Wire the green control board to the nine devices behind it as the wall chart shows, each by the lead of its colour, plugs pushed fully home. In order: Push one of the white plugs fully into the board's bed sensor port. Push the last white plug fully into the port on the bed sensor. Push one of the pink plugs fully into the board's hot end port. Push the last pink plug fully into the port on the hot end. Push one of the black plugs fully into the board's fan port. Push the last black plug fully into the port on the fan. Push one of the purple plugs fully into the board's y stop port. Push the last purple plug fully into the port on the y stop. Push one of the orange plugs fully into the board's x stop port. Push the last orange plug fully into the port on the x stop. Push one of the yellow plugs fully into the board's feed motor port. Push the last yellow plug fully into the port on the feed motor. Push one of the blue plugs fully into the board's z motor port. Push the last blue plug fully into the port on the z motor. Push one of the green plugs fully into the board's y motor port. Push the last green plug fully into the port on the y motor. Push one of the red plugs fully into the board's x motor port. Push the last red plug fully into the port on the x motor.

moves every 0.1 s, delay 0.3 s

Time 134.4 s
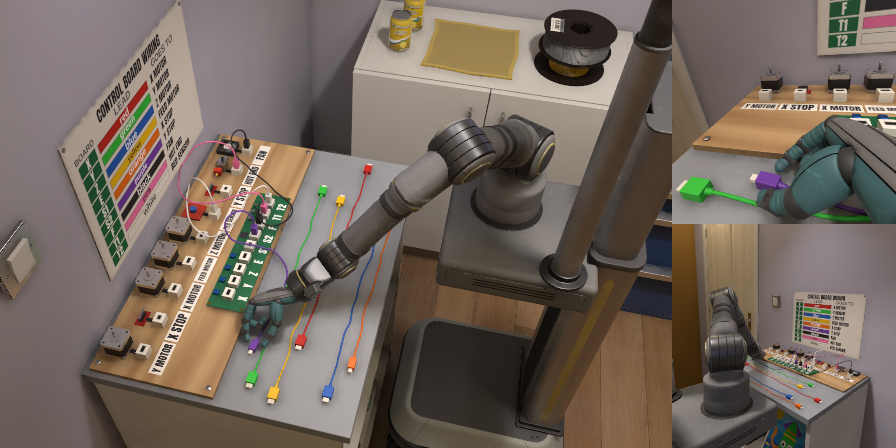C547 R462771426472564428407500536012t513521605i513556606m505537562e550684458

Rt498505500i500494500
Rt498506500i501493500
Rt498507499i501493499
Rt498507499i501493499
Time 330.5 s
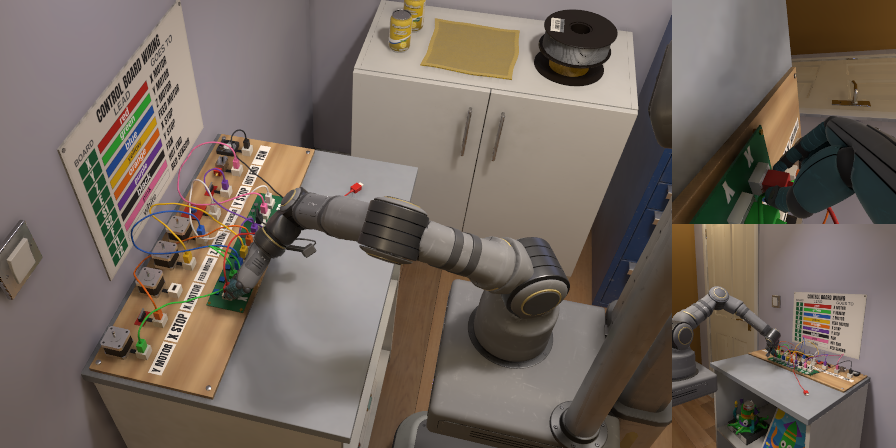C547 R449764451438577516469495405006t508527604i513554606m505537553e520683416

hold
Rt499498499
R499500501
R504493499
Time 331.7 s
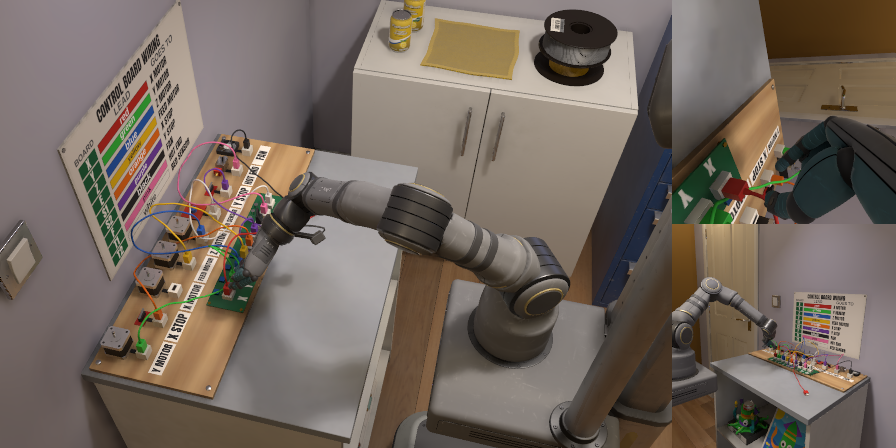C547 R454745448438577516469496405010t509524604i513557606m505536555e530671413

R503476500m500500502
Rt501500500
hold
Rm500500502
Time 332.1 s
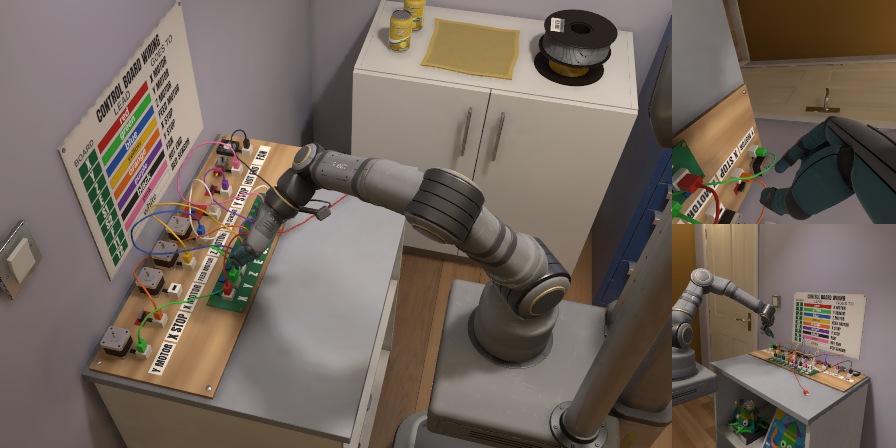C547 R456732447438577516469495405009t512524605i513556605m505536558e537664411

hold
Rm500500502
B502492500
Rm500501502 B505477500
B509462501
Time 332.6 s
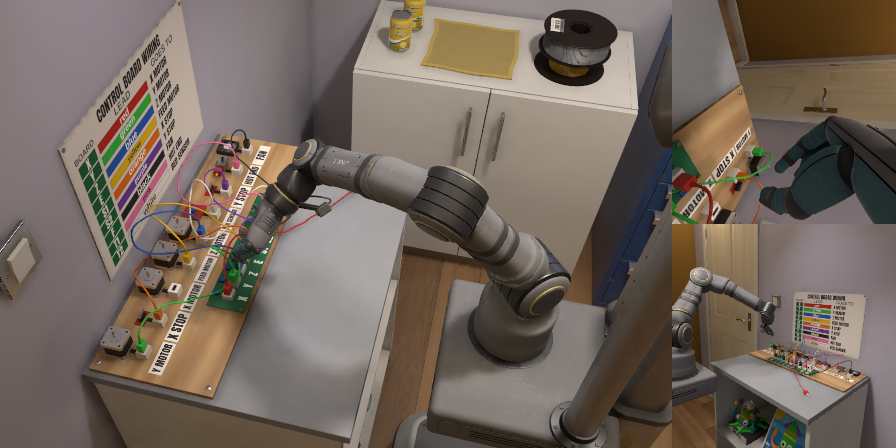C547 R456732448438577516470495405009t512524604i513555605m506536561e537664411

B512452501
B513446501
B512447501
B511453501
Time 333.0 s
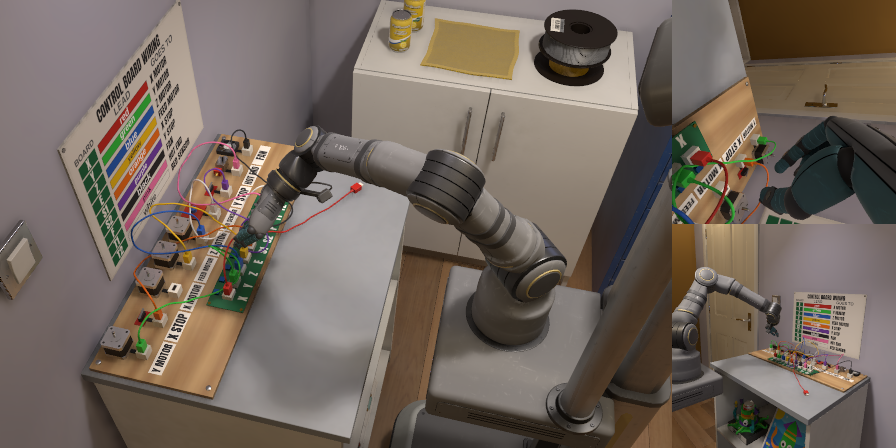C547 R457732462438577516470495405009t512524604i513555605m506537562e538664426

B508465500
B505480500
hold
hold
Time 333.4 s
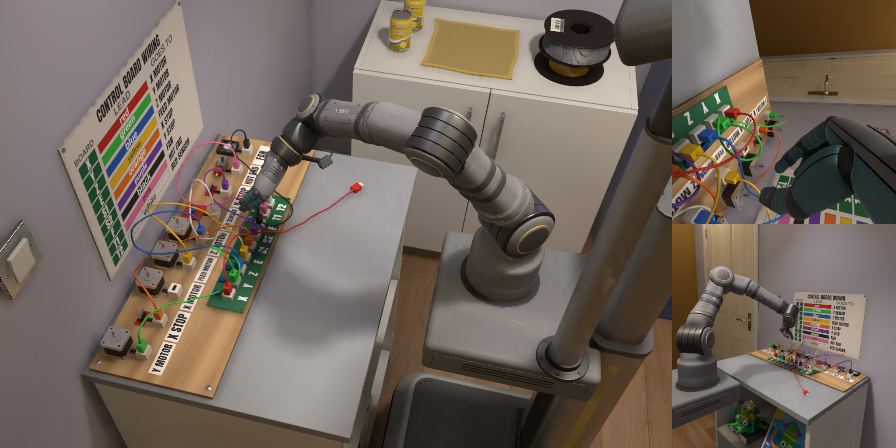C547 R457732482438577515470495405009t512524604i513555605m506537562e538664446

hold
hold
hold
hold
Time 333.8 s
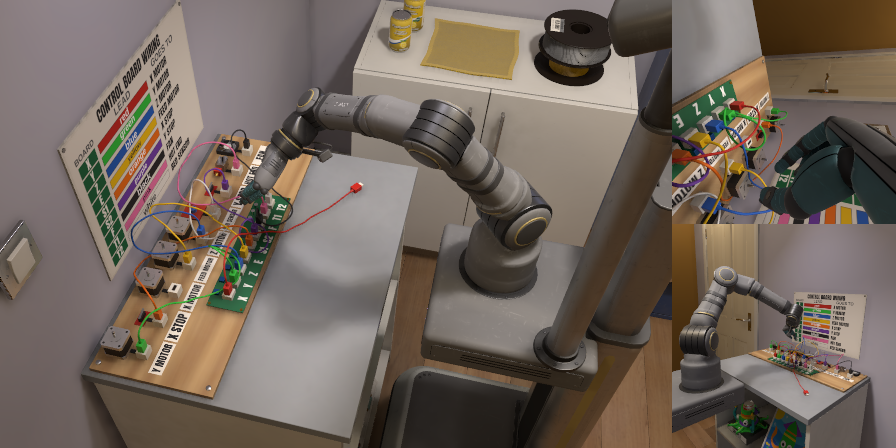C547 R457732483438577516470495405009t512524604i513555605m506537562e538664448

hold
R508500508502497494500t500496500i500503500
R516500515503493488500
R523500522505490482500i500503500
R526501525505489479500t501498500
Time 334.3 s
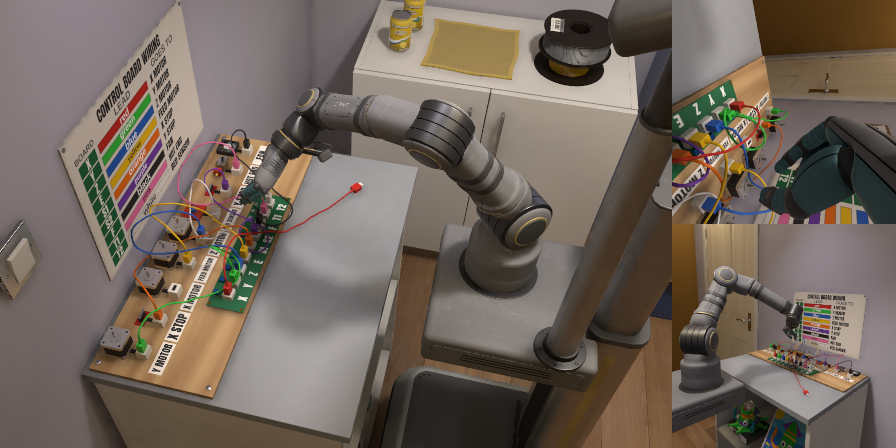C547 R457732484439578516470496405010t512524604i513556605m506537562e538664448

R527501527506488478500
R528501528506488477500
R528501527506488477500
R528501527506488477500
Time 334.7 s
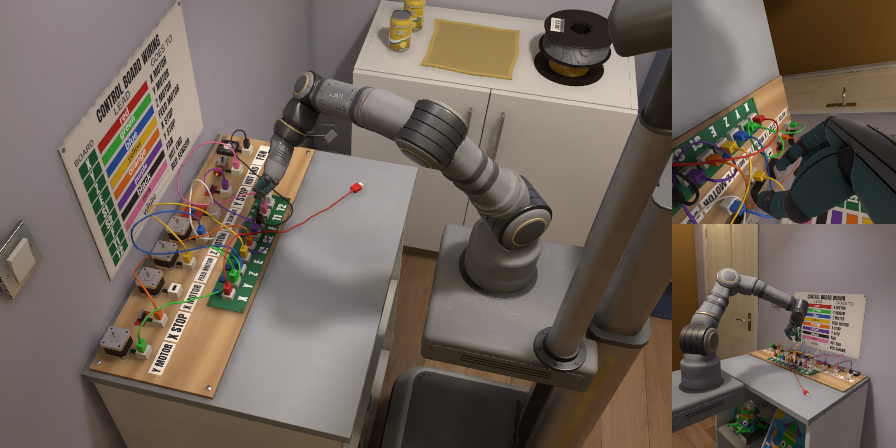C547 R466732491456589514484507402015t513520604i513558605m506537563e534667451

R528502526505488478500
R528502527505488478500
R528502527506489478500
R528502526506488477500
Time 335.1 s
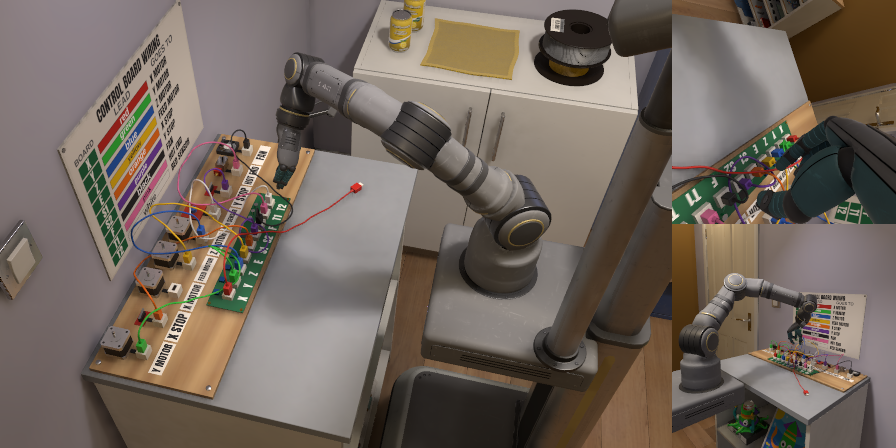C547 R476733500477596515500515401015t513520604i513558605m506537563e529671455

R528502526506488477500
R528502525506488477500e491514517
R528503526506488478500e491515515
R528503525506488478500e491516513
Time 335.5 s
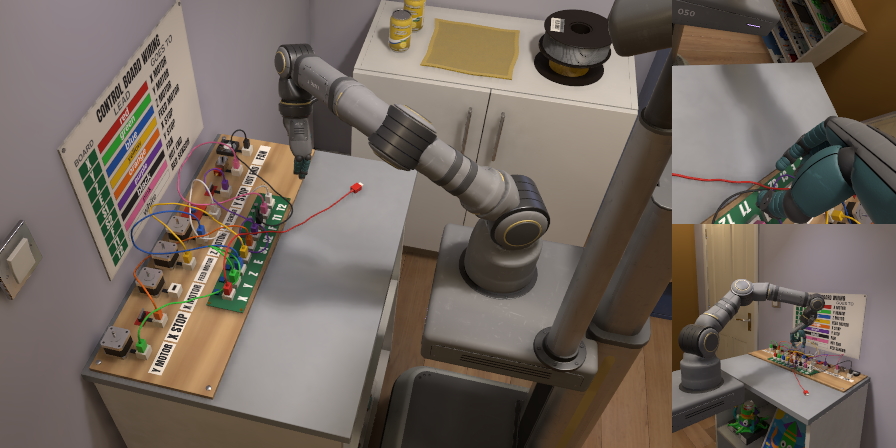C547 R484734507496598519515519403015t513520604i513558605m506537563e525677460

R527507525506488478500
R526511524506488478500
R524518522506488478500
R521524519506488478500
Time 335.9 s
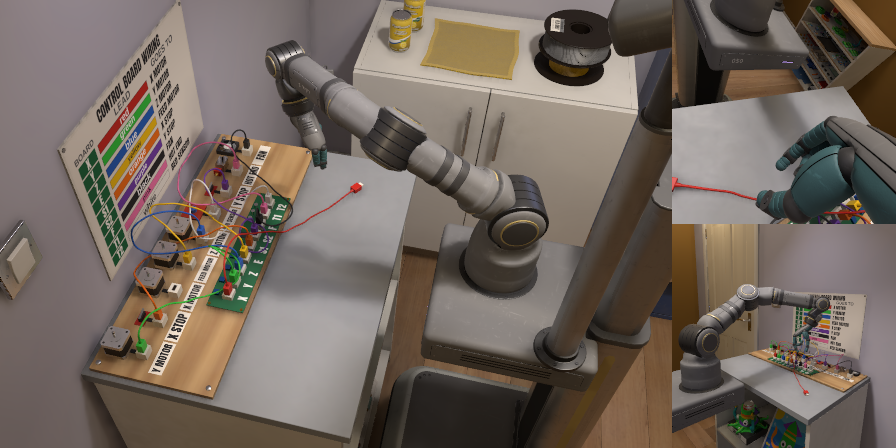C547 R494735515516595526532520407015t513520604i513558605m506537563e522682465

R516530515506488477500
R512534511506488477500e485538497
R508538507506488478500e485542495
R506540505506488478500e487543496
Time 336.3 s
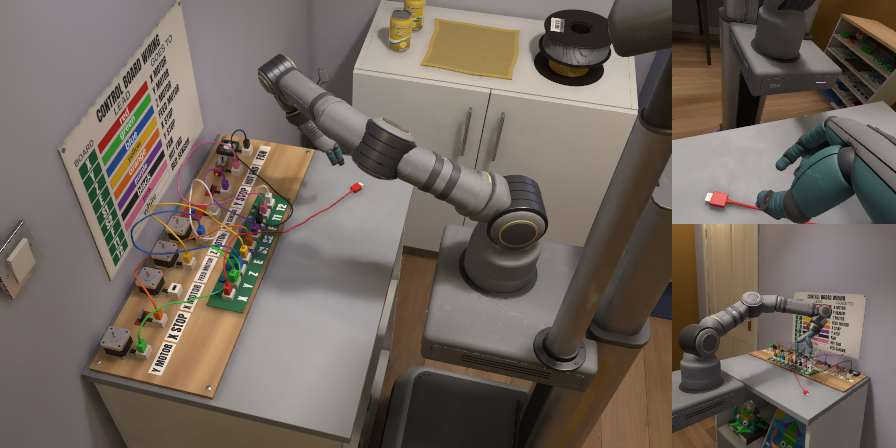C547 R502743522536586536550515414015t513520604i513558605m506537563e518690466

R505541504506487478500
R504540503506488479500
R504538503505490483500
R504534503503494489500
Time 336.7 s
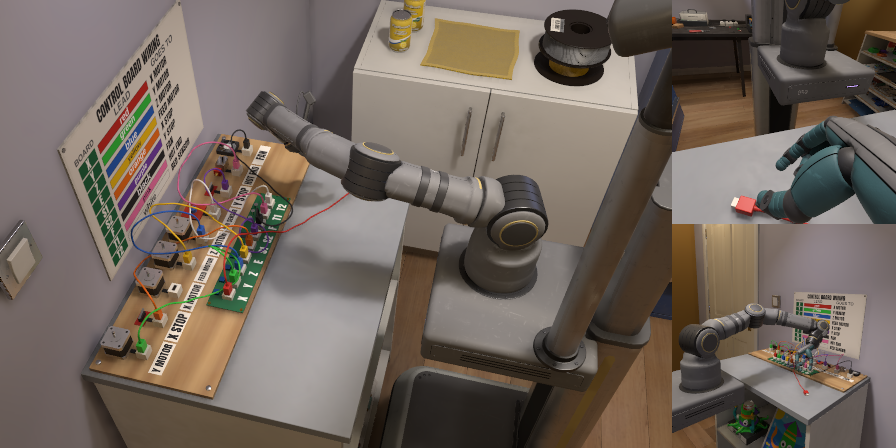C547 R504755524550573547563506423015t513520604i513558605m506537563e514703465

R503524503
hold
R501505501500499499500
hold
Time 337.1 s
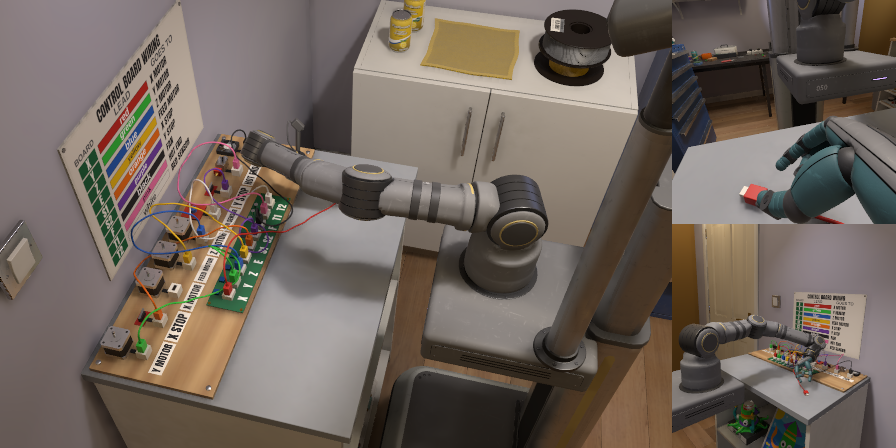C547 R505764525555565552568500427015t513520604i513558605m506537563e513713465

hold
hold
R506505505
R512510509
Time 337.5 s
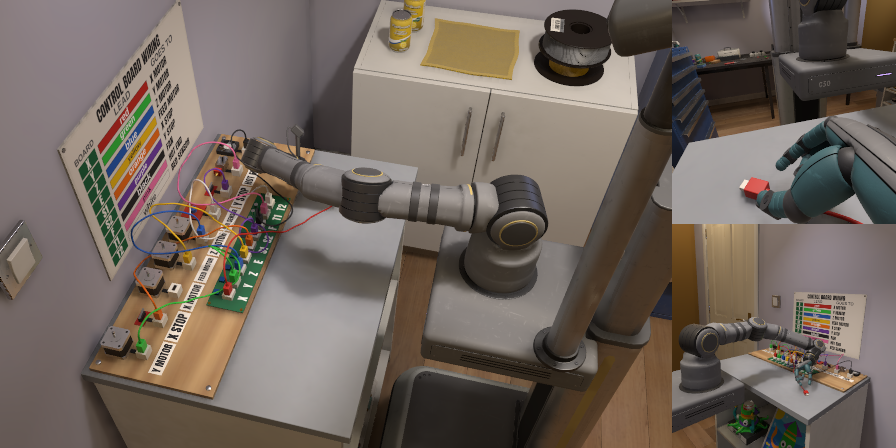C547 R505765525556564553569500428015t513520604i513558605m506537563e513714466

R514517510
R512521508
R507517505
hold
hold
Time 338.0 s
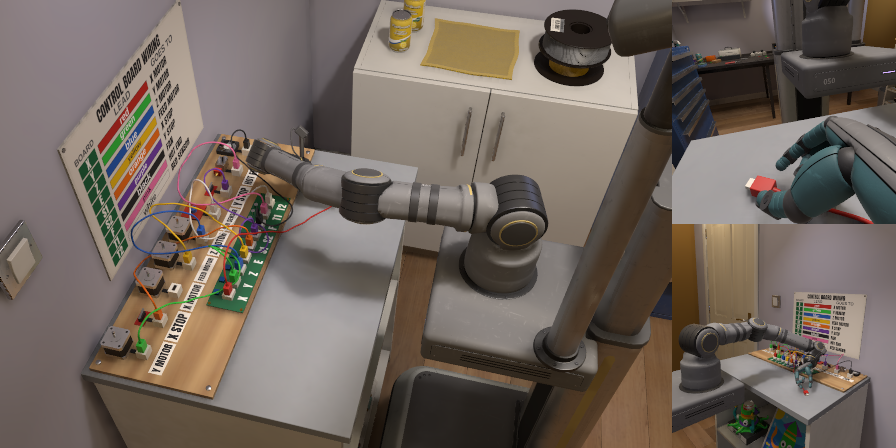C547 R509768527556564553569500428015t513520604i513558605m506537563e513716466

Rt499503500i500497500
Rt499505500i500495500
hold
Rt499505500i500495500
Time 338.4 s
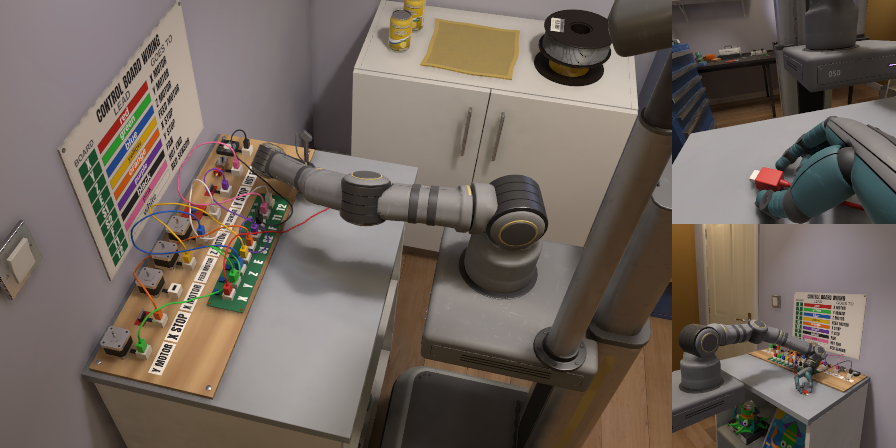C547 R510771528556564553569500428015t514520604i513558605m506537563e513717466

Rt499504500i500494500
Rt499504500i500494500
Rt499504500i500493500
Rt499502499i500495498
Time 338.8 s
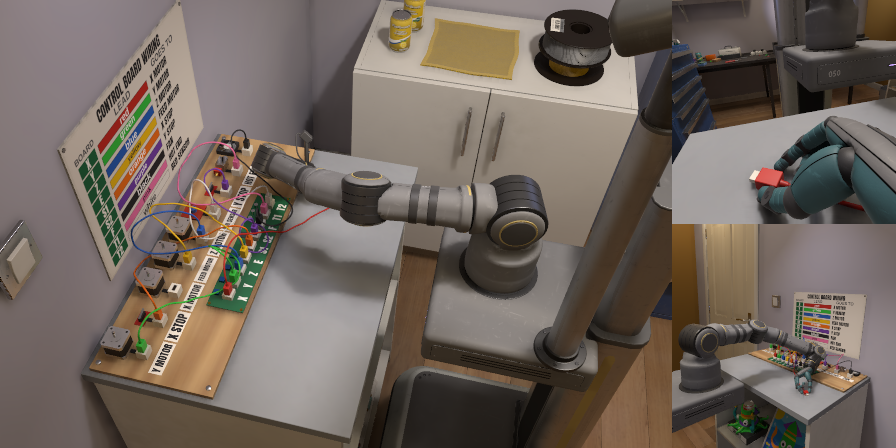C547 R510771528556564553569500428009t514525605i513555606m506537563e513717466

Rt500506498i501492497m500500499
Rt500510496i501488495m500500497
Rt500511497
Rm500500497
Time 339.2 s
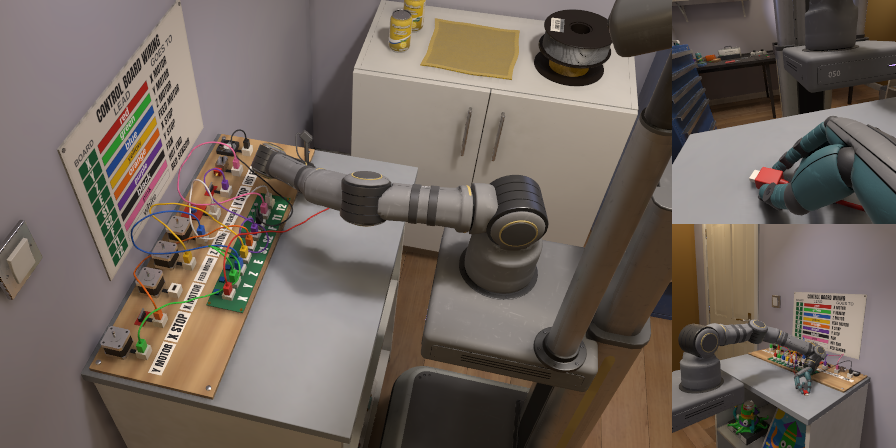C547 R510771528556564553569500428006t514526605i513552606m506537562e513717466

Rt500511497m500500497
Rt500510497
hold
Rm500500497
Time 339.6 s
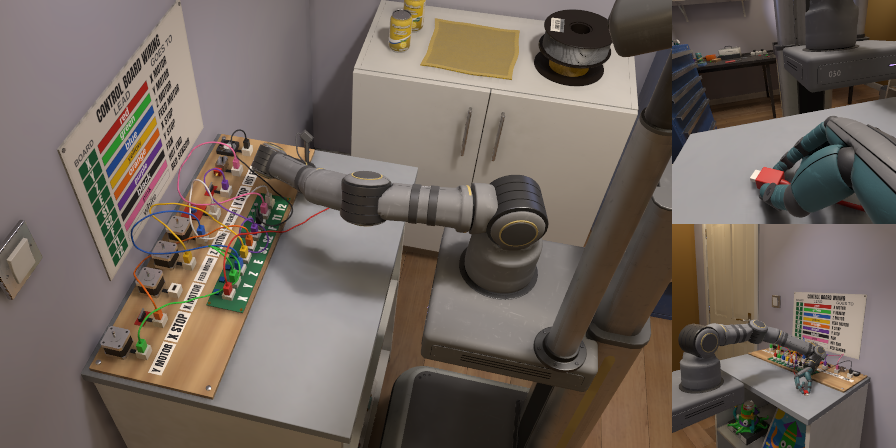C547 R510771528556564553569500428005t514526604i513551605m506537559e513717466

hold
R500499501500500501500
R501485498500501502500m500500498
R502468495499502505500
R501452489498505510500t500509497i502491497m500500498
R499443483496507515500t500506499i501494499m500501499
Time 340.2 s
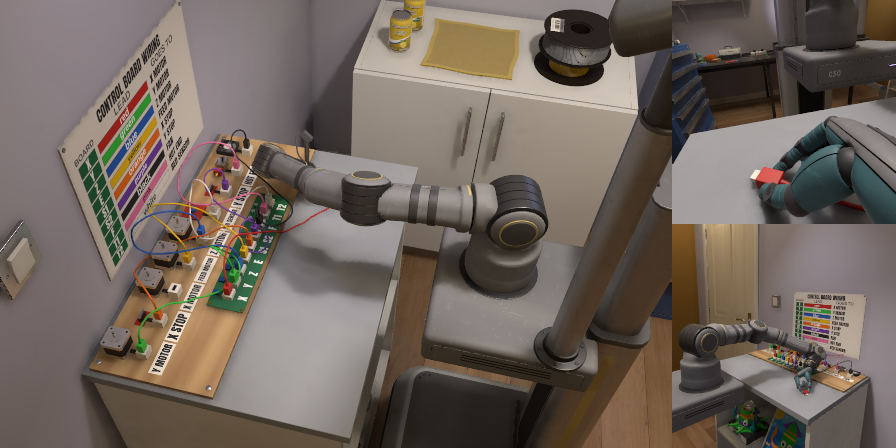C547 R510771528555564553569500428005t514526604i513551605m506537555e513716466

R495441478495509519500t500505499i501495499m500500501
R492441474494511521500
R490441472494511522500t500507498i501493498
R488443471494511522500t500508498i501492498
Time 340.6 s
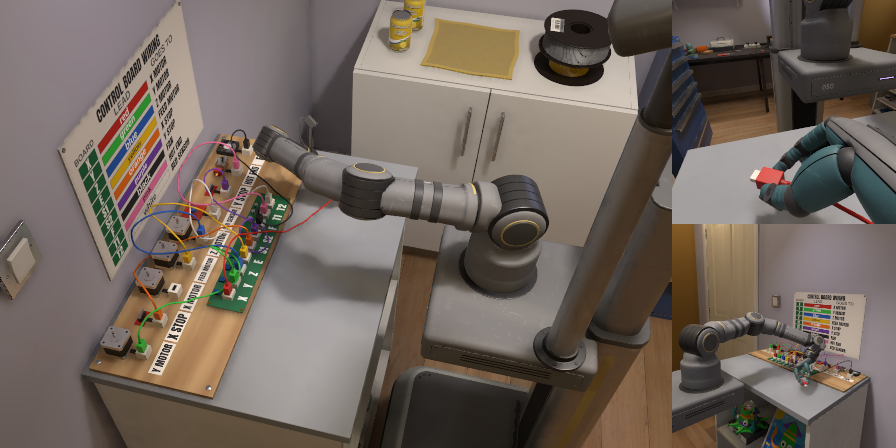C547 R509755523549573548564507423006t513526604i513552606m506538553e514702460

R483448469494511522500t500509497i501491497m500500499
R477455466493511522500t501510497i501490497
R469467462493511522500t501511497i501489496
R462478460493511522500i502489496m500501499
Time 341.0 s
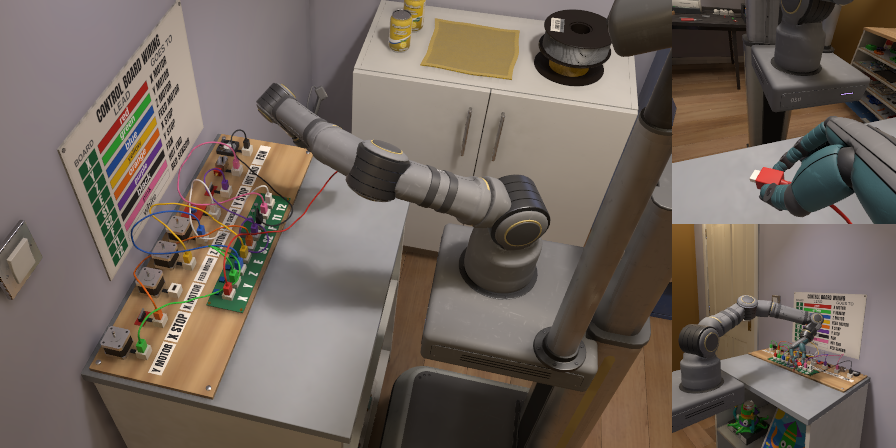C547 R506740515536584539553516417005t513526604i513552606m506537555e519686455

R457488459493511522500
R454495459493511522500
R453498459493512523500e513484494
R452499459493512523500e514484493
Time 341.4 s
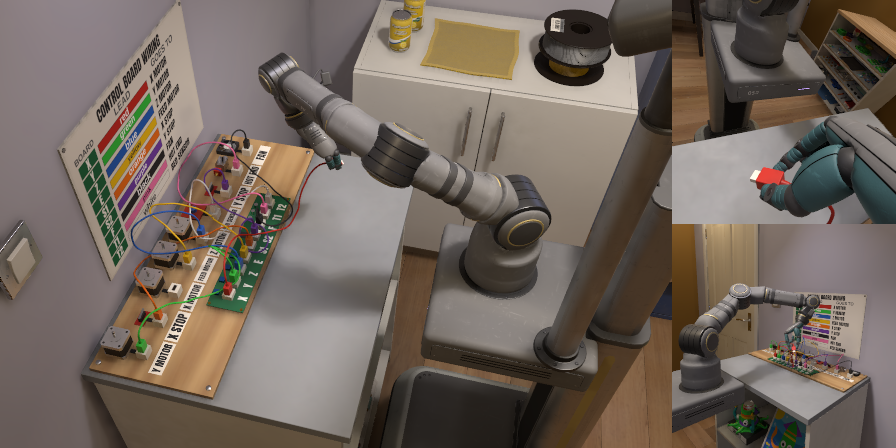C547 R494730501517594529537521410005t513527604i513551605m506538553e524678452

R452499460494512523500
R451500460494511523500
R450501462494511523500
R448501463494511523500
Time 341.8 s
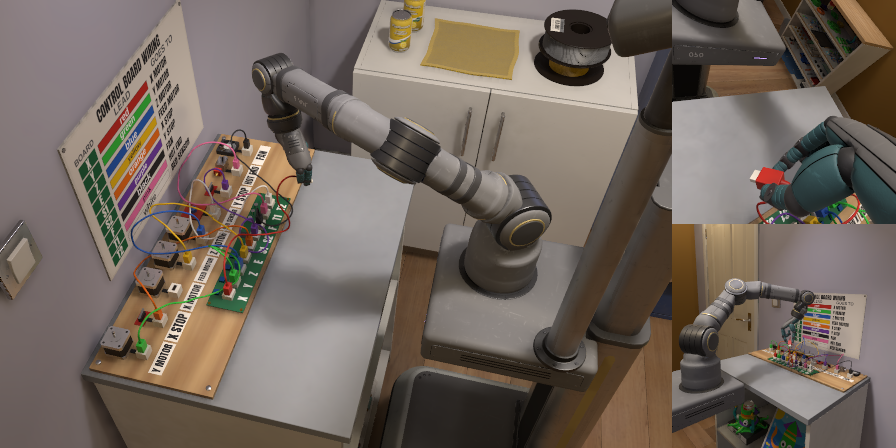C547 R478729489497598522520522405006t513526604i513551605m506538553e528673450

R447501466494511523500
R447501467493511523500
R446501468493511523500
R446501468494511523500
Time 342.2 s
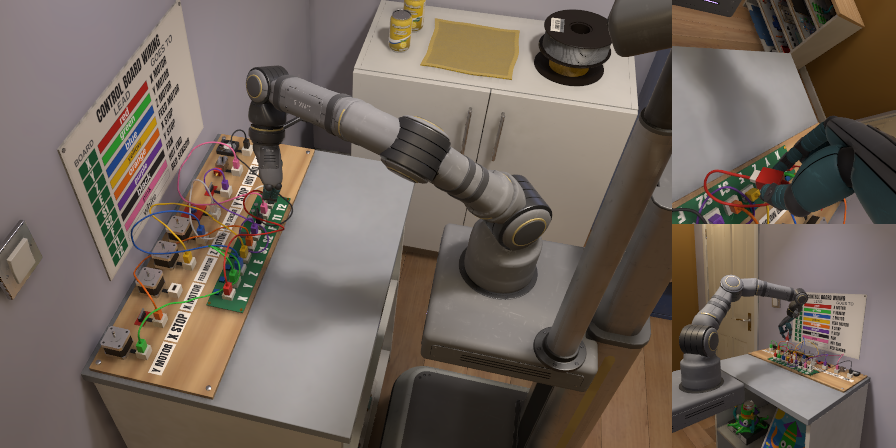C547 R464729478478596518506520402006t513526604i513551605m506538553e530671447

R445502468494512523500
R445503468494511523500
R444506468495510520500t502511496i501490497
R445512469496508516500
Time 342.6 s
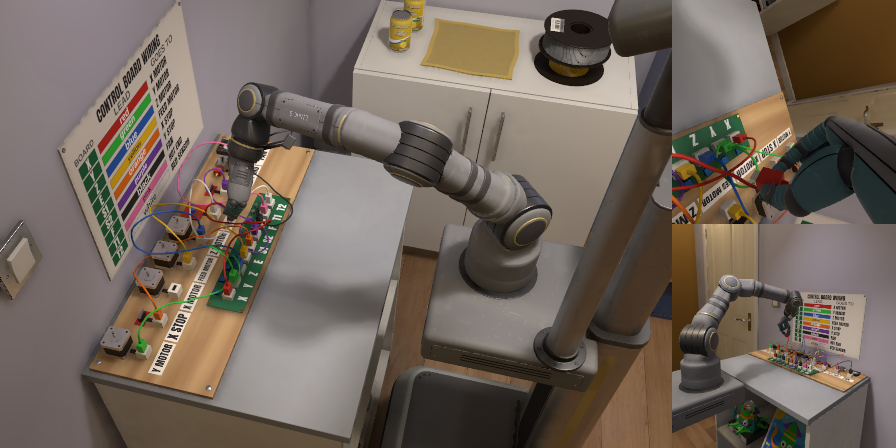C547 R446729468458589515490512401006t513526604i513551605m506538553e530672444

R453528474
R463546480499503506500
R477561488
R488568495e482533498
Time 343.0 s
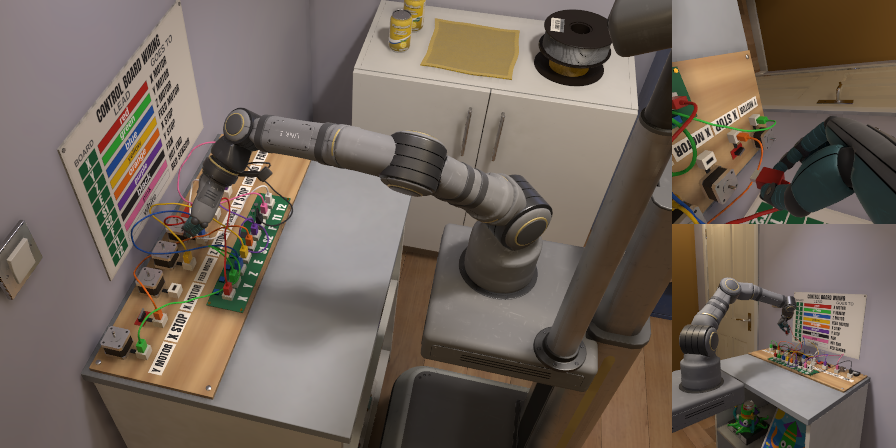C547 R427732457442580516478503403005t514527604i513552606m506538553e526677442

R496562499
R499551501
R501533501t500507499i501492498
Rt500504499i501495498m500499501
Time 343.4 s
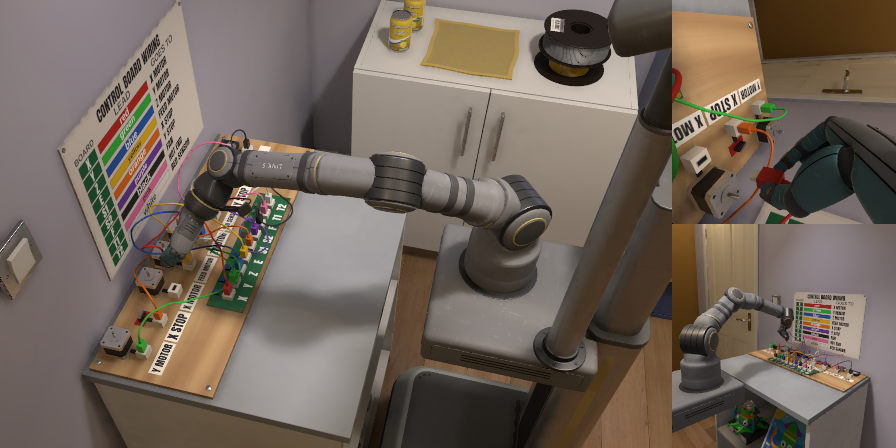C547 R420750453440578517477503403005t514527604i513552606m506538553e521687442

Rm500499502
hold
Ri501495499m500500502
hold
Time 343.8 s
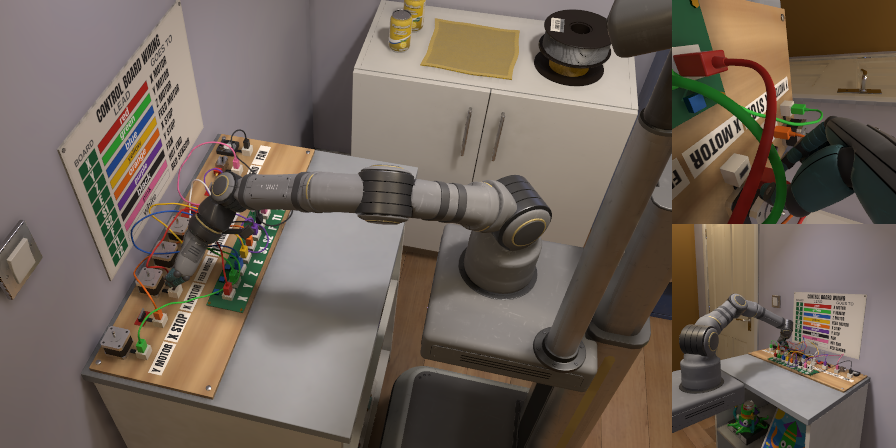C547 R421758453440578517477503403006t514526604i513552605m506538553e519691442

hold
R501502501500500501500i500494499
R501504501500501502500
R501506501499502502500
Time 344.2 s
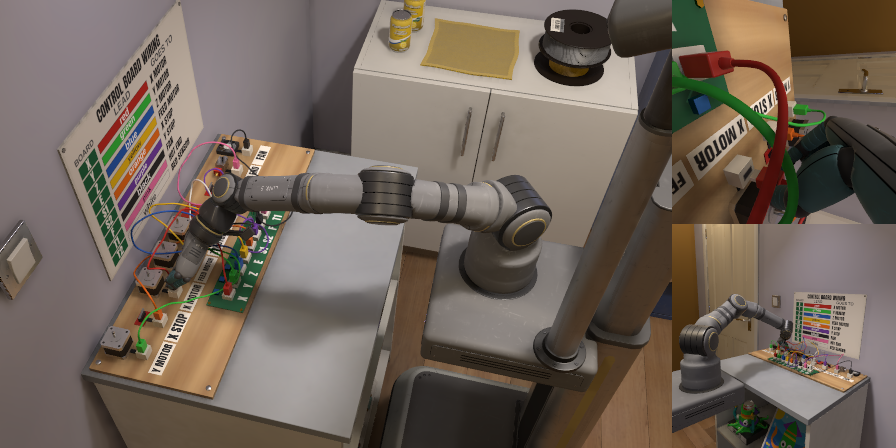C547 R421759453440578517477503403006t514526604i513552606m506537556e519691442

R501505501499503502500t500505499
R500504500498507501500
R500503499498509501500
R500503501497502501500
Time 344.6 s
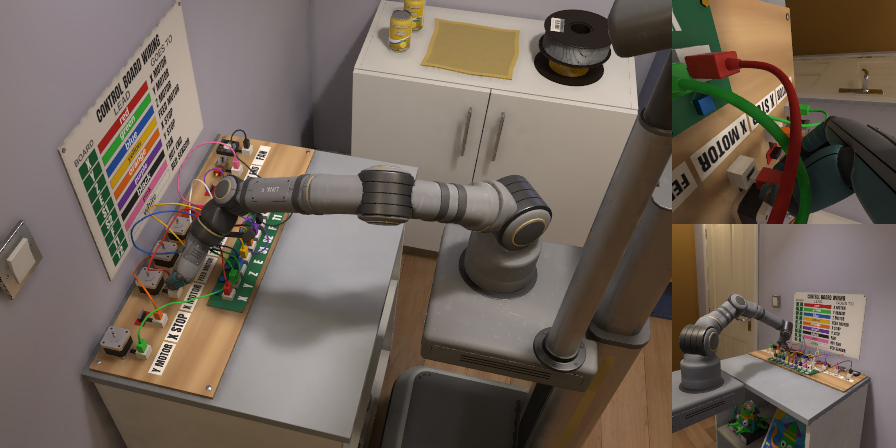C547 R421760453439577517475502403006t514526604i513552606m506537556e519691442

R501503503498493501500t502507498i501492497m500500499
R500503503498493500500t502508498i501491497
R500503502498498500500t503509498i502490497m500500498
Rt503510497i502489496
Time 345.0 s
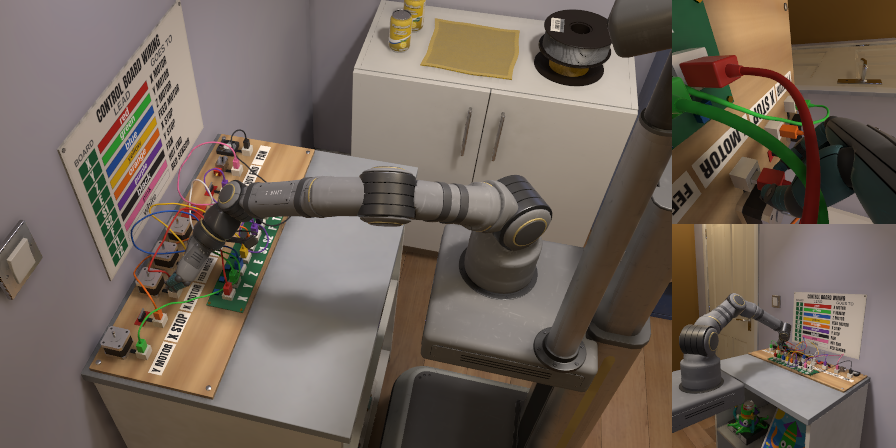C547 R421761453438577519470500404006t512527604i513552606m506537556e519690441

R500502501499502500500t503511497i502488496
Rt503512496m500500499
hold
hold
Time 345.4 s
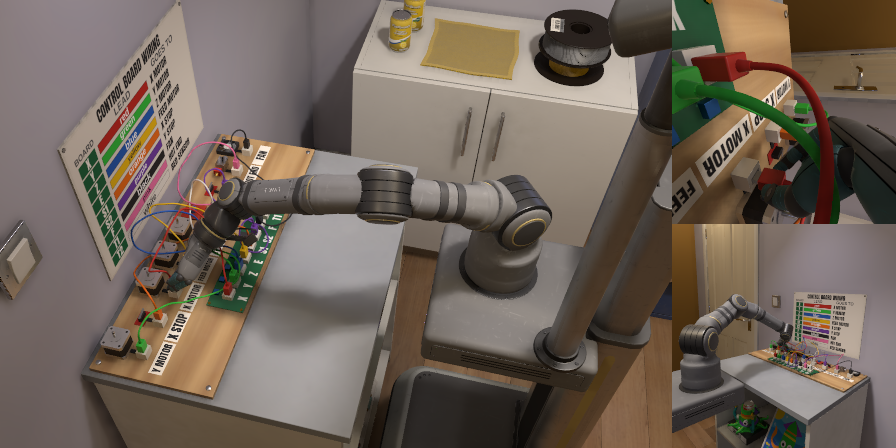C547 R421761453438577515474498404005t512527604i513551605m506537554e519691442

R500503502497504500500t503513496i502487495
R501503503495507501500i502486495
R501504503494509501500
R501504503495507501500t504513496
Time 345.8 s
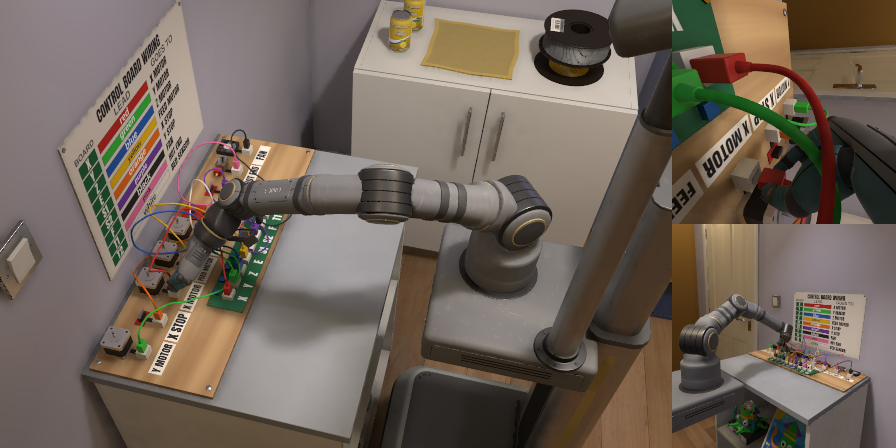C547 R421761453438577515472497404005t512527604i513551605m506537553e519691442

R500505503496503501500
R500505503497498501500
hold
hold
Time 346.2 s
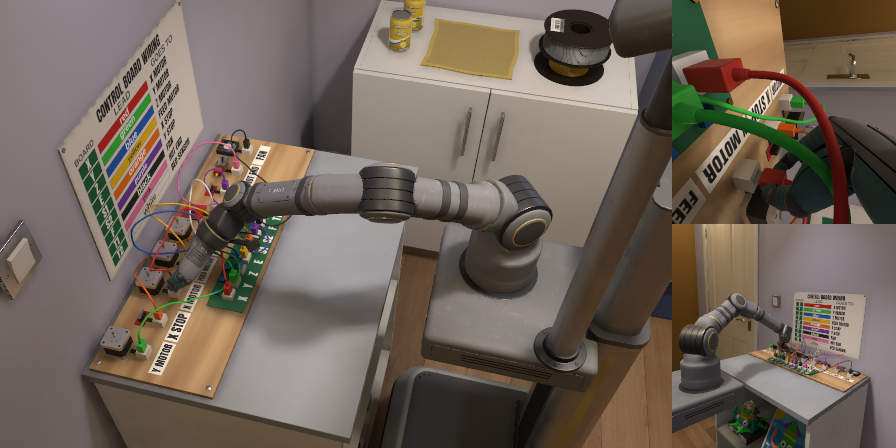C547 R421761454437576516466491407004t512527604i513552605m506537553e519689442

hold
hold
R499505502
hold
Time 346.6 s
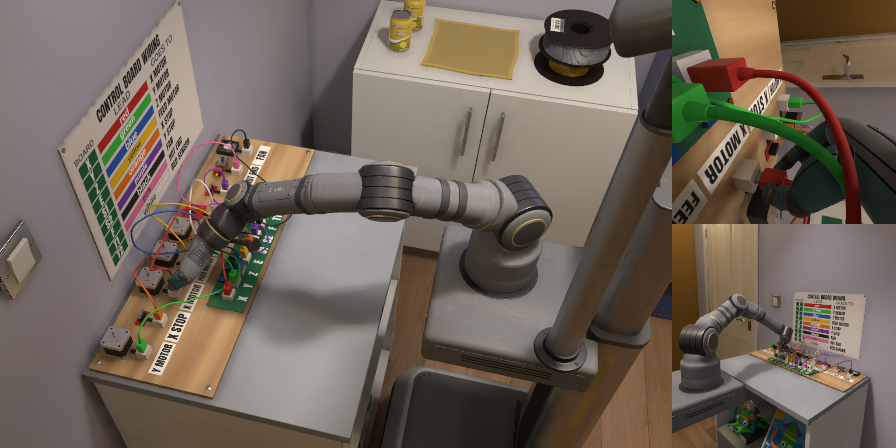C547 R421761454436576513468489406004t512528604i513552605m506537553e519690443

R499506502499501499500
hold
R500507502499499499500
R500507503500497499500
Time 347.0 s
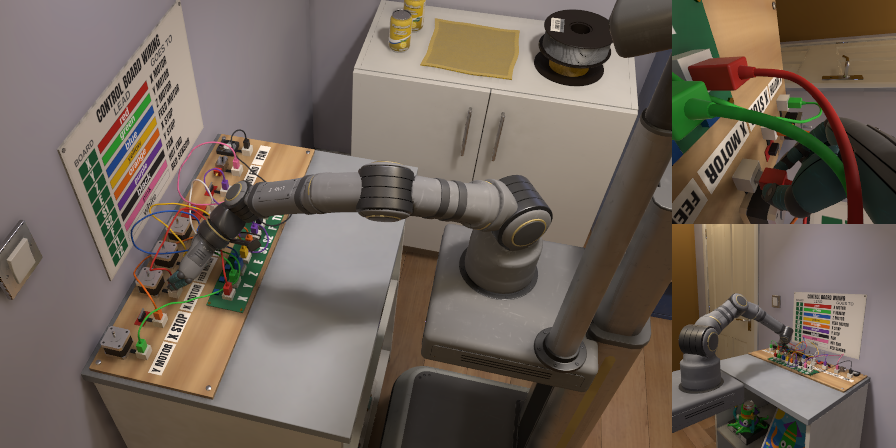C547 R421762454436576513468489406004t512528604i513552605m506537553e519690443

R500507503500496500500
Rt506513496
hold
hold
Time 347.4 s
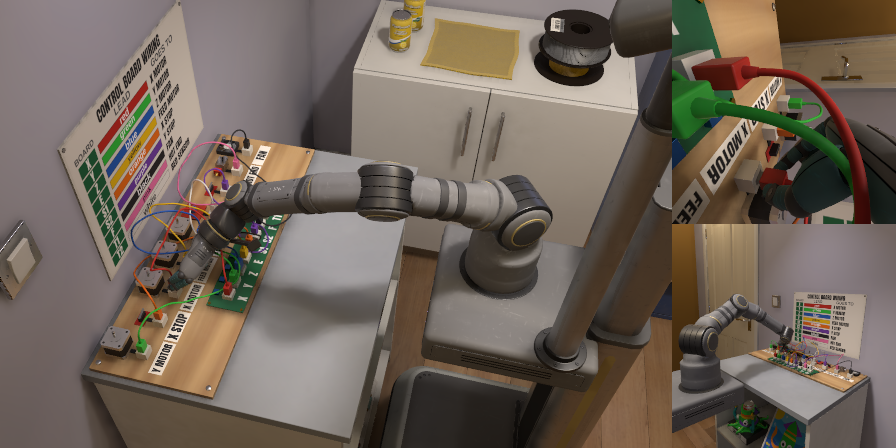C547 R421762454436576511470488405004t512528604i513552605m506537553e518691444

hold
R499507501501498499500t506519493i504480492
R499508501501496499500t506520492i504479491
R500510501501496499500i503478491
R500511502i500477490
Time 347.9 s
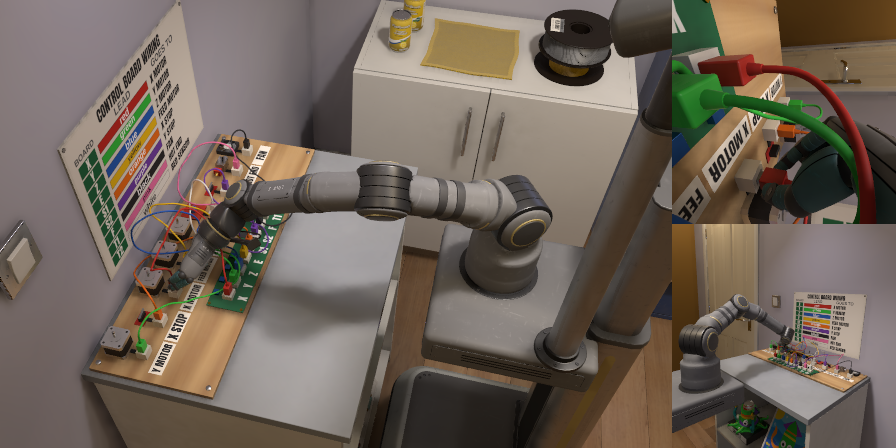C547 R421762454435576510471488405004t513528604i513552605m506537553e518691445

Ri503478491
hold
hold
R499503499506499498500t507516494i504480492
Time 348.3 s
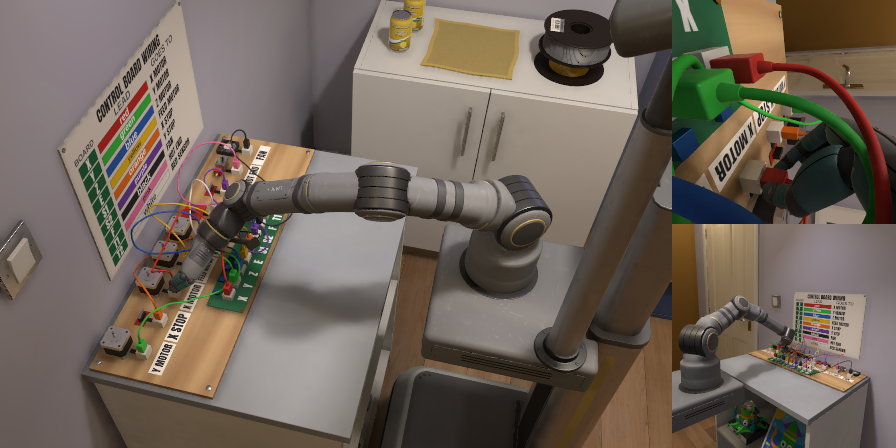C547 R421763454435576508474489404003t512529603i513552605m506537553e518692445

R498500497510498497500t505512496i502485495
R498500497510498497500t502504499i500495499
R499501497507499497500t499500500i498500500
R499501499t499500500i499502500
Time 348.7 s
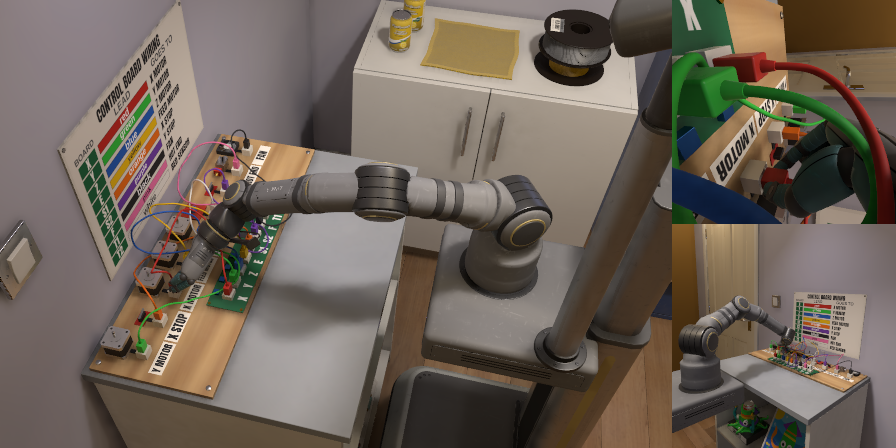C547 R421763454436576511475493403004t514529603i516552606m506537553e518692444

Rt499500500i499503500
Rt500500499
Rt500500499
hold
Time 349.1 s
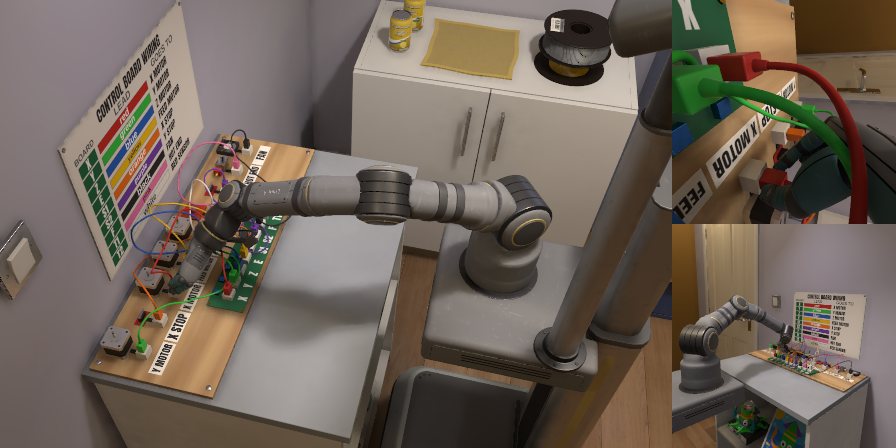C547 R421763453438577515476500403007t512526604i513554606m506537553e518692443

R501498500
R508487497
R515473494t500502500
R519455493500501500500e522465485
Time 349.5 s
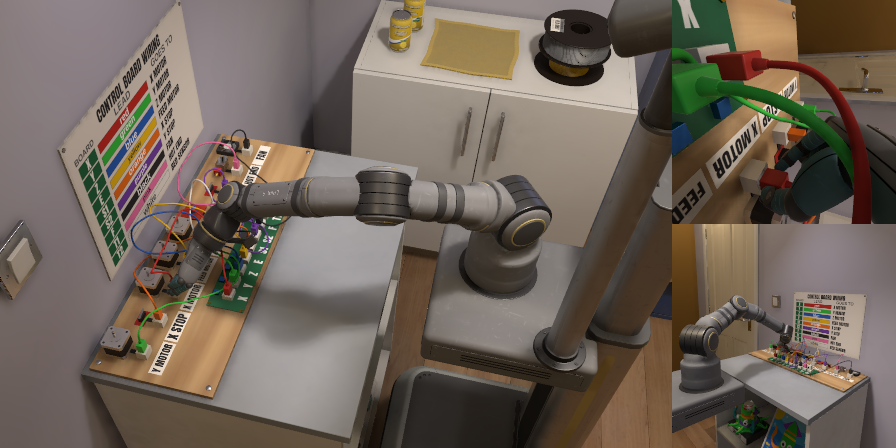C547 R421763453438577515476500403009t512524603i512555606m506537553e518692443

R520441494500502500500t500500499i500503500e527461485
R521434499500505500500t500491501i500508500m500499504
R523435507500508500500t500484501i500513499
R532448520500509500500t500480501i500516499m499500506
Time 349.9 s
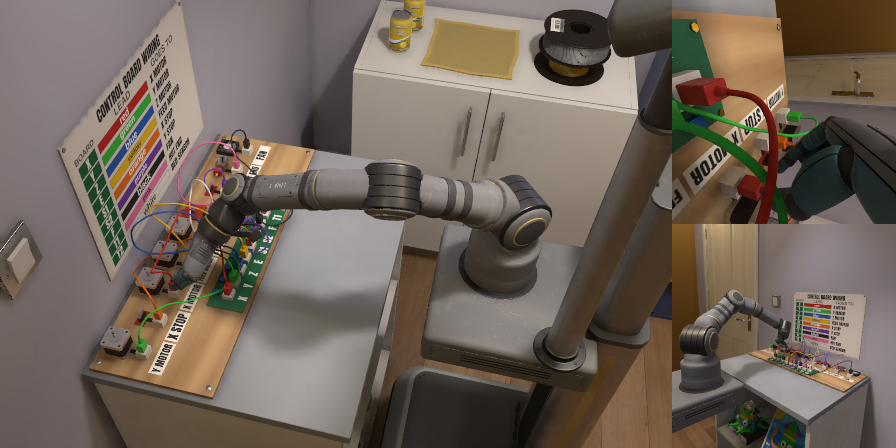C547 R426752451438577516475500403008t512526603i512556606m506537553e524683439

R542465533499510500500t500480501i500518500m499500505
R550483543499510499500t501480500i501515501m499500505
R553495549500510499500t501483498i501516498m500500503
R554502551500510499500
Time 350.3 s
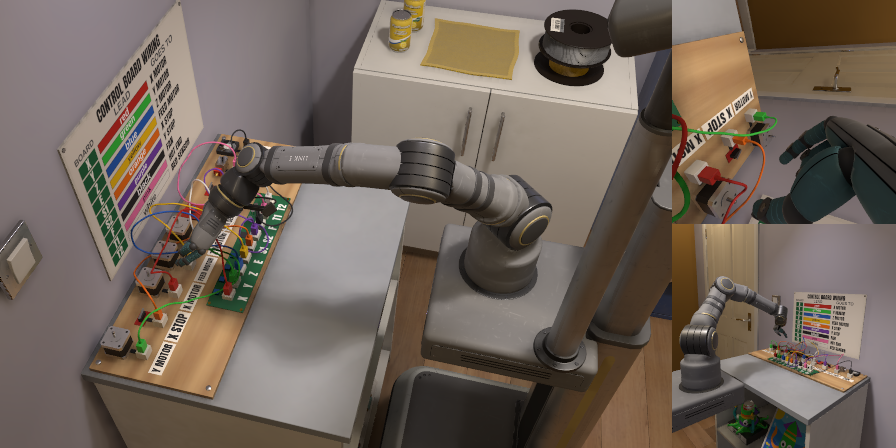C547 R435735455439576521467500406036t512506605i512573605m505537559e535670438

R555505551500510499500e528478515
R556506551500510499500
R556506551500511499500t500499500
R555506551500511499500
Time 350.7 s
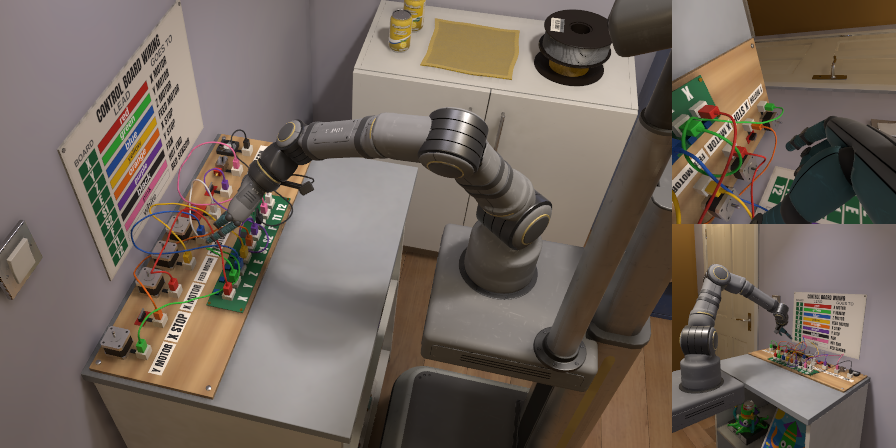C547 R453734473442576528456499410060t513490603i513589604m505537562e545661442

R555506552500511499500
R555507552500510499500e523488521
R555506552500510499500e521491520
R554506551500510499500e518493518
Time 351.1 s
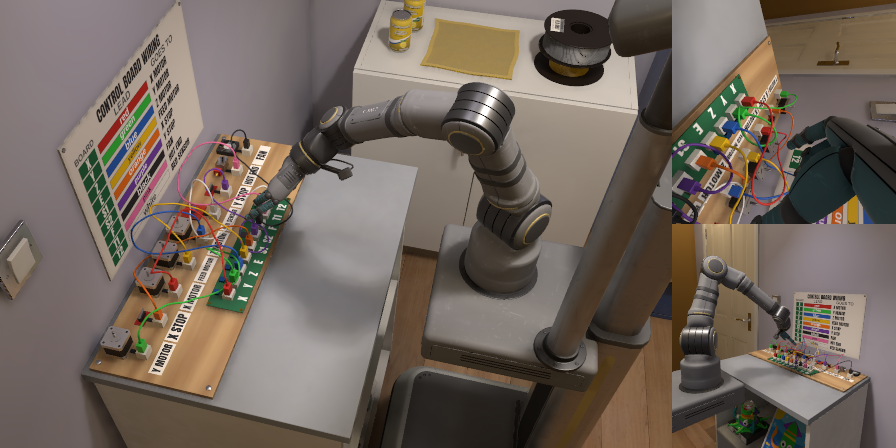C547 R469735486445576534447500415061t513489603i513589603m505537562e553655449

R554506551500510499500e515495517
R554506550500510500500e509497515
R553506549500510500500
R549505546500508500500
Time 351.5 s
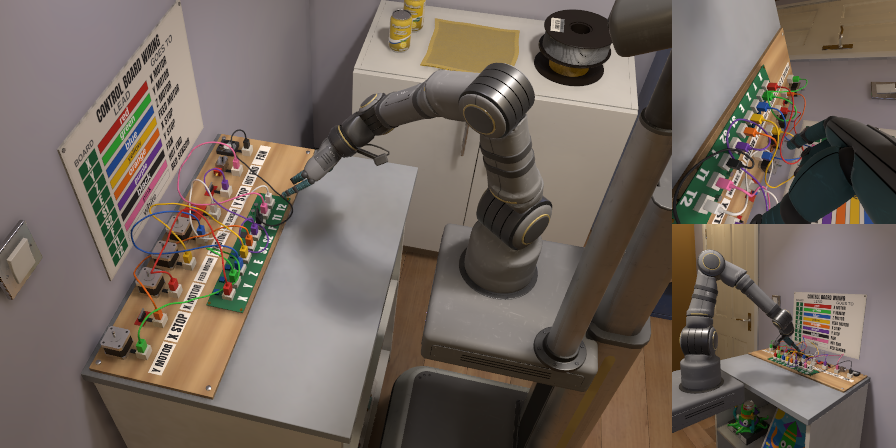C547 R486737503449577540438500421061t513489603i513589603m505537562e560653455

R542505539500506499500
R528503527
R515502515
hold
